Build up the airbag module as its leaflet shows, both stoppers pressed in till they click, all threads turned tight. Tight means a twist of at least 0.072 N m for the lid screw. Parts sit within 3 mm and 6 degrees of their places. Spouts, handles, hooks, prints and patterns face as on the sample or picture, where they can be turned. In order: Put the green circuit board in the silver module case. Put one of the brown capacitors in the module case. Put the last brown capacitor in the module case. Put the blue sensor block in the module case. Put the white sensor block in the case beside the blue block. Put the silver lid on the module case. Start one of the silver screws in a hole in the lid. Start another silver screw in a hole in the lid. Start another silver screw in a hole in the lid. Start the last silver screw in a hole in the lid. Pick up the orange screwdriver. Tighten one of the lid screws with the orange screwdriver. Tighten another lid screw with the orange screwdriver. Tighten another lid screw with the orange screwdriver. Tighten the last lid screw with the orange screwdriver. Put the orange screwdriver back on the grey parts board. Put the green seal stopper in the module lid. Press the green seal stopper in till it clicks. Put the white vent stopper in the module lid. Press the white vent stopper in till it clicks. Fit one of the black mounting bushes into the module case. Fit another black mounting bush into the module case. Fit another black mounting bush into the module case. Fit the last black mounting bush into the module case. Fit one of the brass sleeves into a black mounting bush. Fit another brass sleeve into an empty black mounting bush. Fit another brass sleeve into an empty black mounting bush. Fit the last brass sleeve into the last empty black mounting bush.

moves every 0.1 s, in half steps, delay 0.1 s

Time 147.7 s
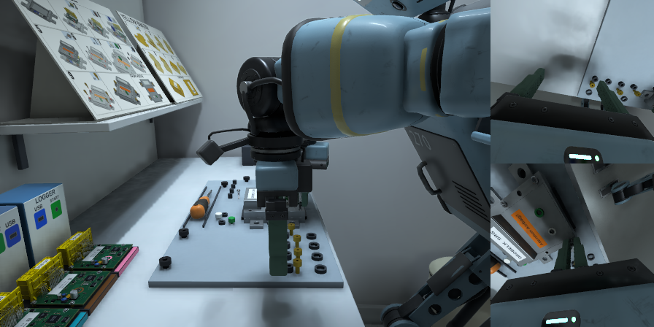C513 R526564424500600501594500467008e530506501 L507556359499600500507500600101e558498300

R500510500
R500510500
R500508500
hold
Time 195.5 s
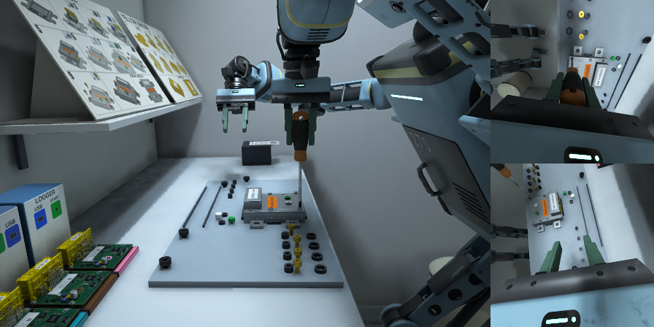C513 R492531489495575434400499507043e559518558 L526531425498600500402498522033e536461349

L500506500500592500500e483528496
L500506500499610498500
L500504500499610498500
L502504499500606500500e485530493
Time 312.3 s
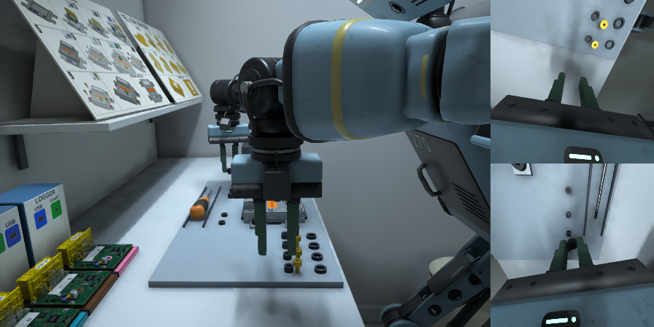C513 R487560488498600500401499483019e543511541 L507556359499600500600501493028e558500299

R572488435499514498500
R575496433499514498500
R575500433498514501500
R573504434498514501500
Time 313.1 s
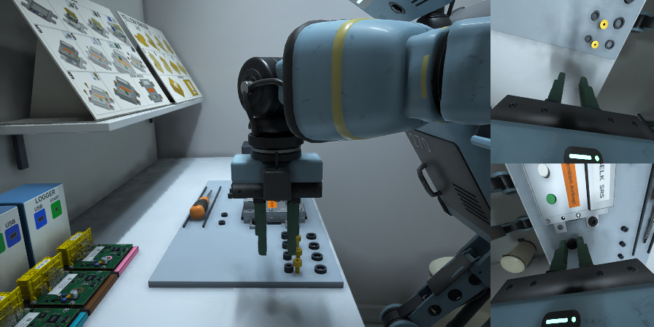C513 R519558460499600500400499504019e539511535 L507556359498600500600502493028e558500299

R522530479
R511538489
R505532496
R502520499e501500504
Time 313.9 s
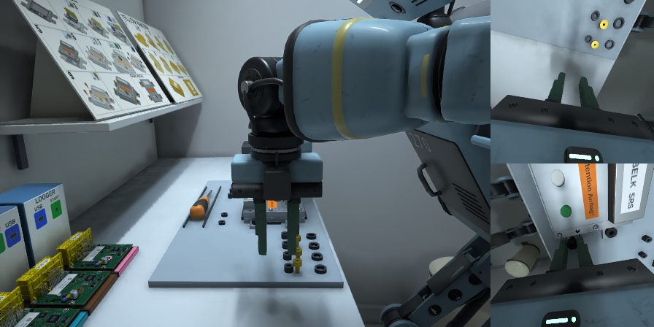C513 R524567456500600500400500507019e538516532 L507556359498600500600502493028e558500299

hold
R500502500
R500506500
R498510501
R498512501
R501512502
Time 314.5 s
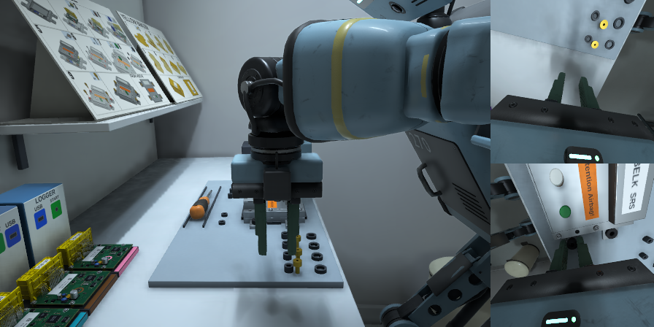C513 R523568456500600500400500507019e538516532 L507556359498600500600502493028e558500299

R501510502
R500512500
R500516500
R500518500
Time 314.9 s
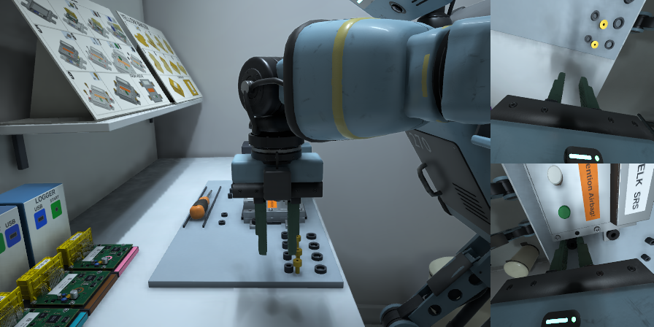C513 R523570456499600500400499507019e538517532 L507556359498600500600502493028e558500299

R500522500500500500500
R500524500
R500524500
R500526500
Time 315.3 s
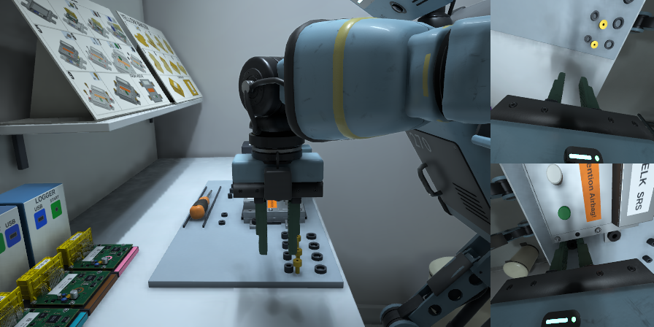C513 R523571456499600500400499507019e538518532 L507556359498600500600502493028e558500299

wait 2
R500516500
R500506500 L498500501
R500502500
R500498500
R500496500
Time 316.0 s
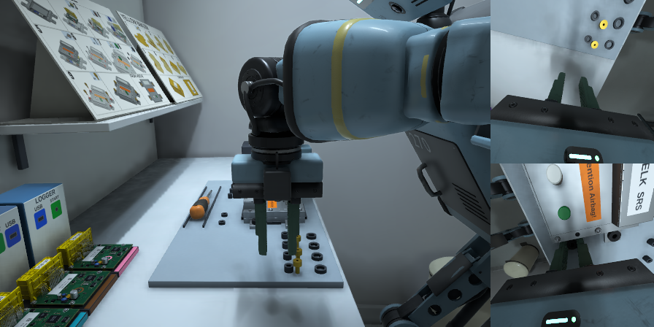C513 R523571456499600500400499507019e538518532 L507556359498600500600502493028e558500299

hold
hold
R500500500
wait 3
R500500500500500500510
R500500500500500500509
hold
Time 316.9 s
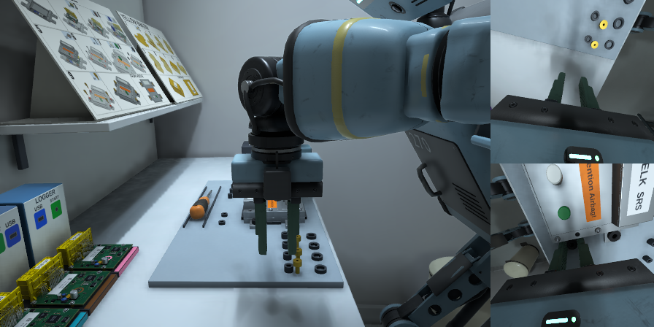C513 R523571456499600500400499507028e539518532 L507556359498600500600502493028e558500299

hold
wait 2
R500478500 L509498514500500500497
R499454503 L521496533500500500497
R498432511 L533498554
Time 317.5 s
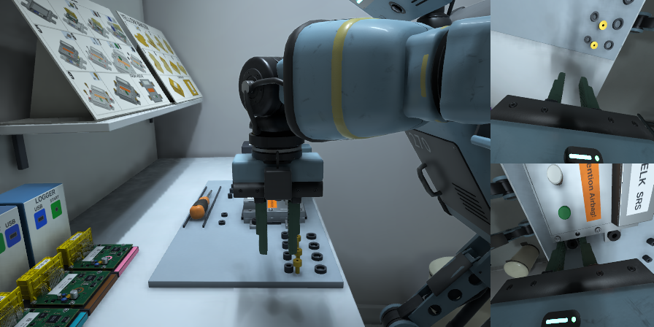C513 R524569456500600500400500507028e538517532 L508556360499600500600501493024e558500300

R498424524 L542506566
R497434550 L536522555
R495454577 L522536535
R493474590 L510532515
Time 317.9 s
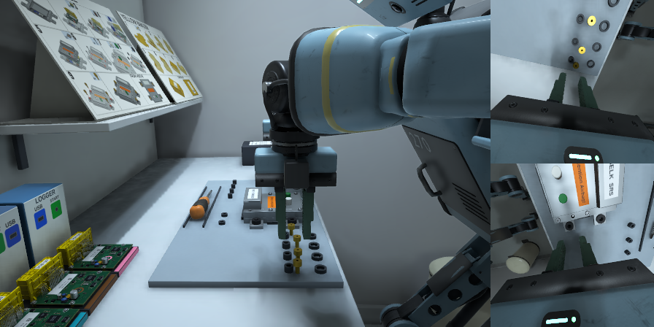C513 R523554462499600500400499507028e541509537 L515557372498600500600502493025e552499303

R495488596 L504520505
R496496598e563492570 L500510500
R494500598e565496565
R494502598503500501500
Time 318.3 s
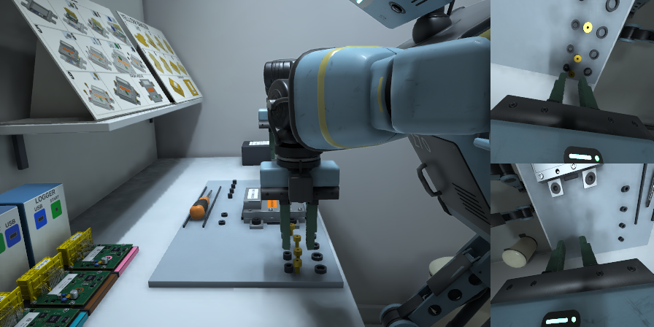C513 R522550483499600499400499507028e553508553 L516562374498600500600502493025e551501304

R496504598
R496508598
R495512594
R495514577
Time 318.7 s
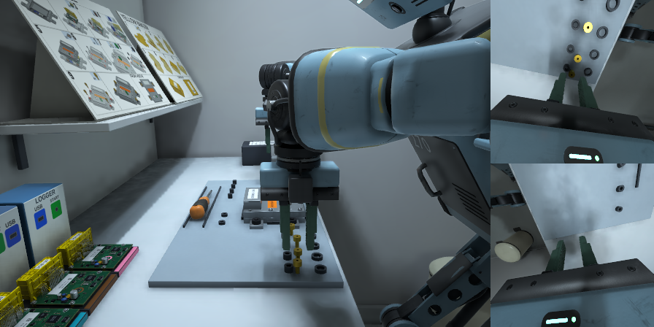C513 R520551504499600500400499507028e567509565 L516562374498600500600502493025e551501304

R497518555
R498516529 L499500498
R498512511
R500506504
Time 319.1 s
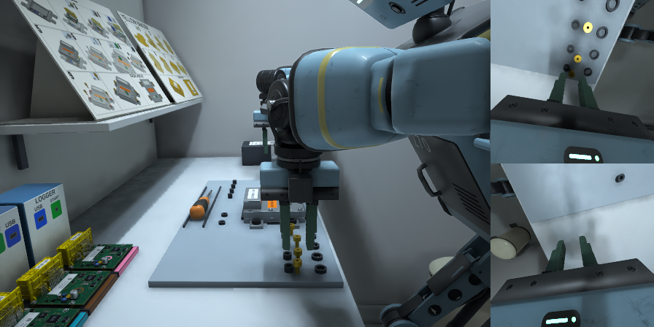C513 R519554517499600500400499507028e575510570 L516562374499600500600501493025e551501304

hold
hold
L500512500e498494501
L499524498e500500500
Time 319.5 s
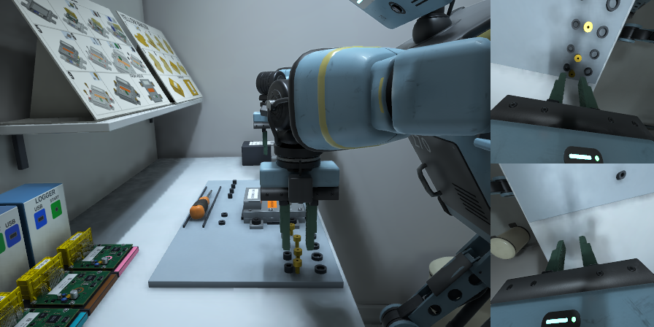C513 R519555517499600500400499507028e576511570 L516562374499600500600501493025e551501304

L499528498
L499526498
L500520500
L500512500
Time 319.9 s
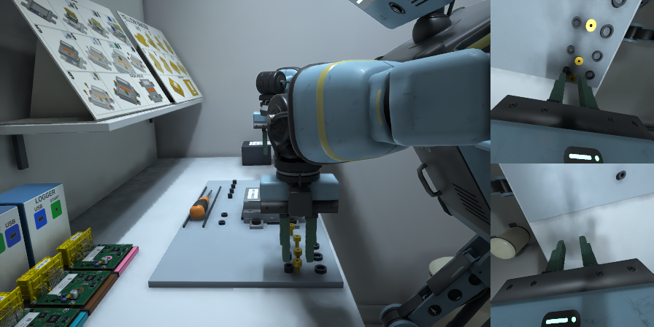C513 R519555517499600500400499507028e575511570 L516568374499600500600501493025e550502304

hold
hold
L500500500500498500475
hold
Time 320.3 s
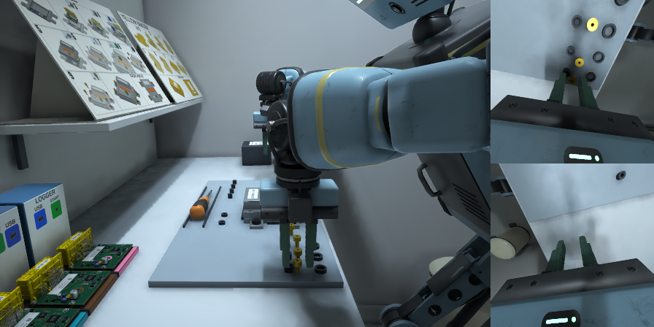C513 R519555517499600500400499507028e575511570 L516569374499600500600501493025e550503304

L500500500500500500500
hold
hold
hold
L500478500
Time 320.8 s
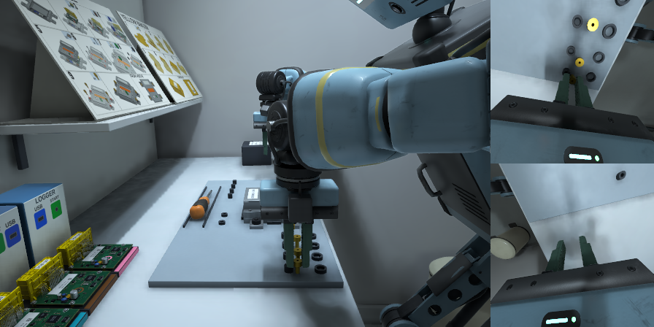C513 R519555517499600500400499507028e575511570 L516569374499600500600501494012e550503304

L500456504
L502444529
L507442559
L510458584e445470559
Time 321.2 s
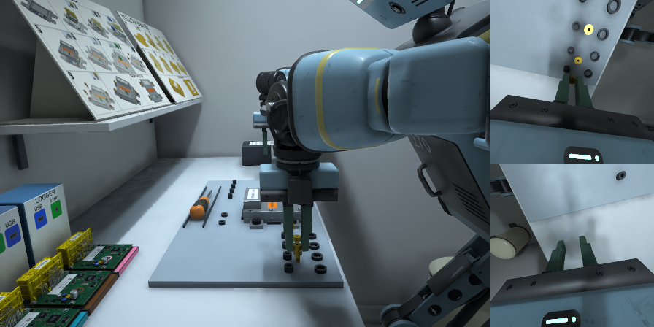C513 R519555517499600500400499507028e575511570 L516561376498600500600502494012e549500306

L509480599e436472575
L510494605e435480588
Re500494500 L511502605e441490588
L512508600e448498590
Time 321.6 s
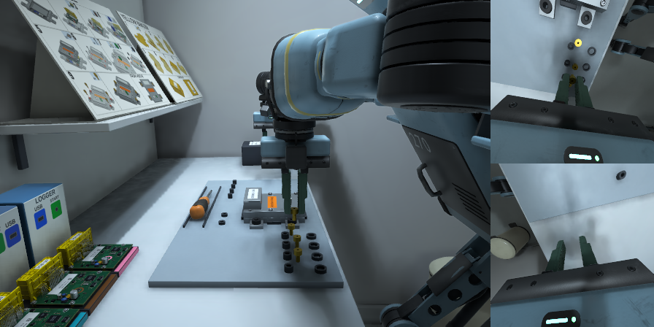C513 R519555517499600500400499507028e575511570 L518556397499600500600501494012e536494321

L509516593e456502589
L506526568e470510567
L505532543e481514541
L503528518
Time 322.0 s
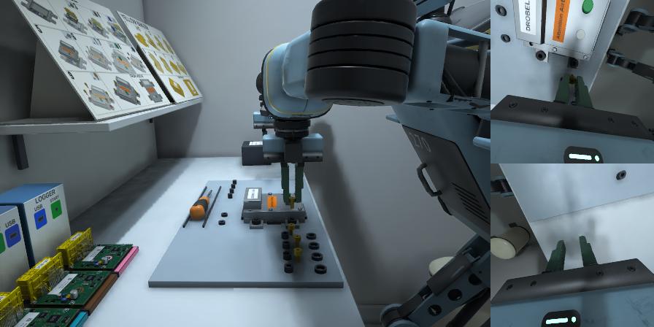C513 R519555517499600500400499507028e576510570 L520559416499600500600501494012e526495340

L500518504
L500510500
L500504500
hold
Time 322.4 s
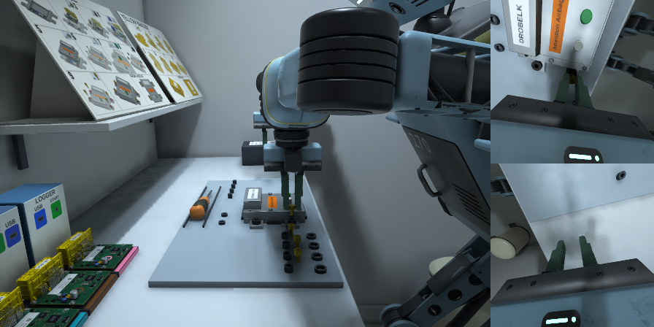C513 R519555517499600500400499507028e576510570 L520564419499600500600501494012e524497342

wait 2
L500502500
L500506500
L500510500
L500510500
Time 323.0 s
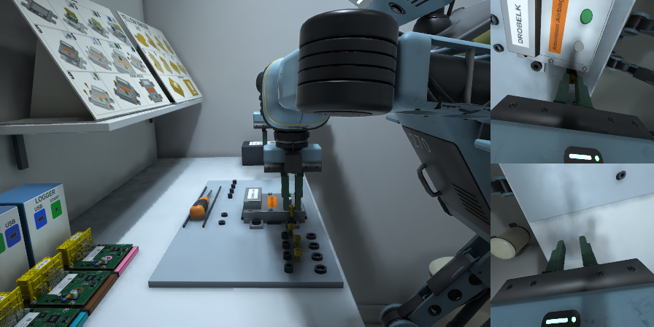C513 R519555517499600500400499507028e576510570 L520564419499600500600501494012e524498342

L500510500
L500508500
L500510500
L500514500
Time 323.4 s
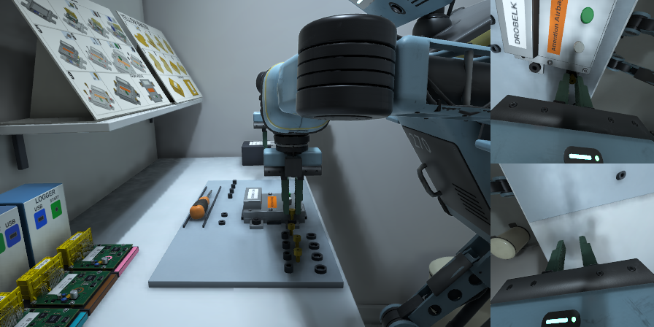C513 R519555517499600500400499507028e576510570 L520566419499600500600501494012e524498342

L500516500
L500516500
L499520498
L500522500
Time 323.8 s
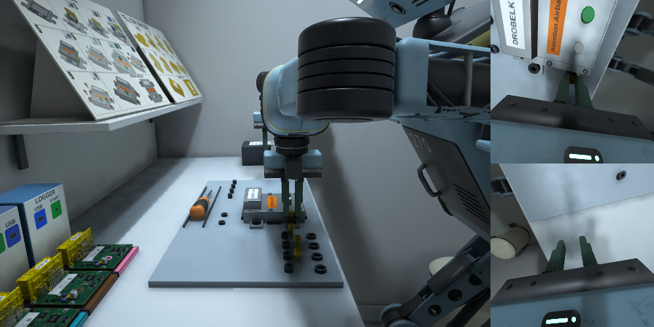C513 R519555517499600500400499507028e576510570 L520567419498600500600502494012e524499342

L500520500
L500518500
L502516499
L502516499
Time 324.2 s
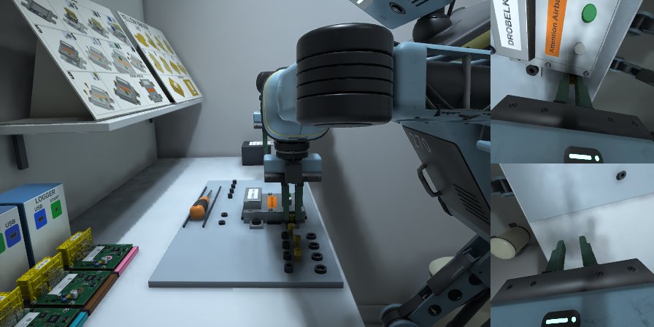C513 R519555517499600500400499507028e576510570 L520569419498600500600502494012e524500343

hold
hold
L500508500
L500504500499500498510
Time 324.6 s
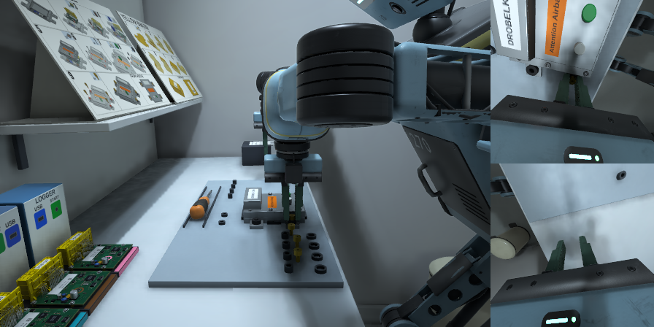C513 R519555517499600500400499507028e576510570 L520569419498600500600502494012e524501342

L500502500500500500508
L500502500500500500500
hold
L502500499
L502492499
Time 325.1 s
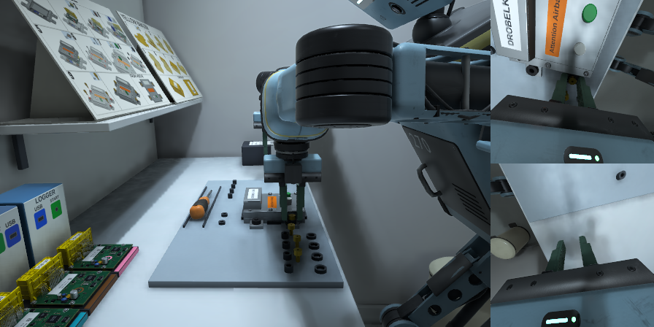C513 R519555517499600500400499507028e576510570 L520569419498600500600502494020e524501343

L500486500
L498486501
L498490501
L500494500
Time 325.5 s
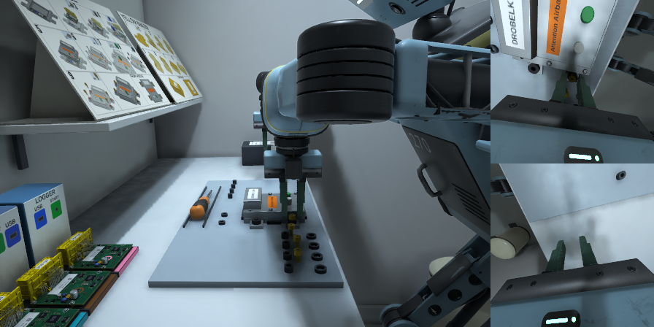C513 R519555517499600500400499507028e576510570 L520567419498600500600502494020e524500342

hold
hold
L500500500500500500486
hold
hold
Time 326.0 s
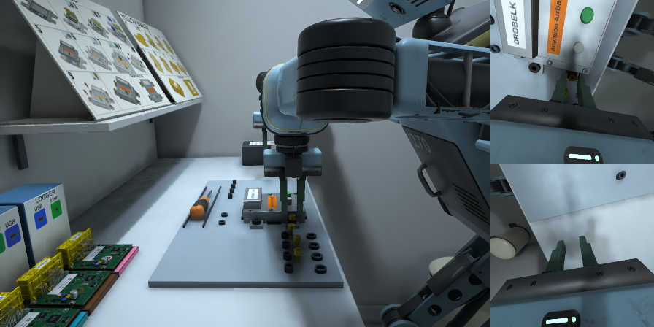C513 R519555517499600500400499507028e576510570 L520566419499600500600501494020e524499342

hold
L500502500
L500508500
L500514500
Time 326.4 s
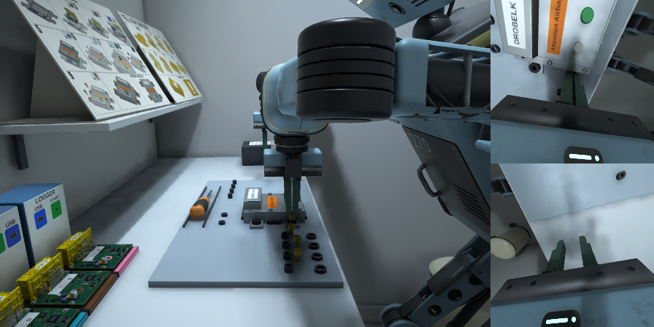C513 R519555517499600500400499507028e576510570 L520566419498600500600502494002e524499342

L500516500
L500520500e499504503
L500526500
L500530500
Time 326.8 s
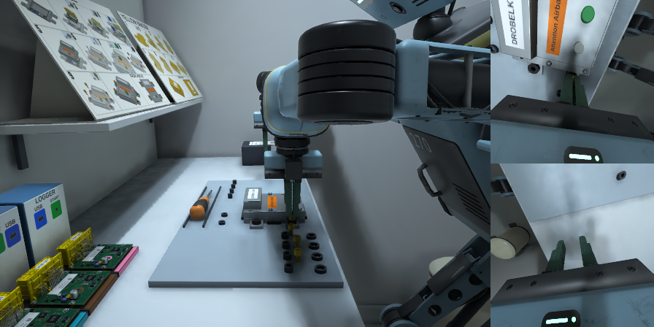C513 R519555517499600500400499507028e576510570 L520567419498600500600502494002e524499342

L500532500
hold
hold
L500514500
L499496498499500498524
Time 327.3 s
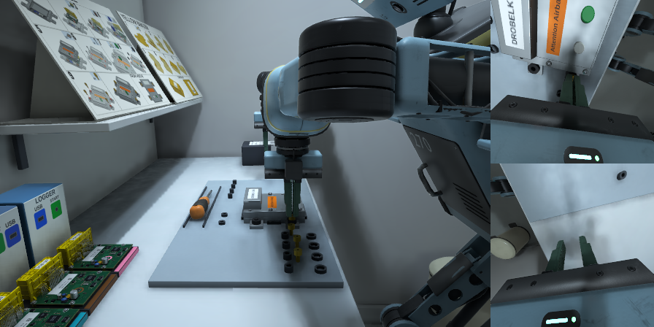C513 R519555517499600500400499507028e576510570 L520567419498600500600502494002e524499343

L497472482
L493454464
L492470456
L493494458
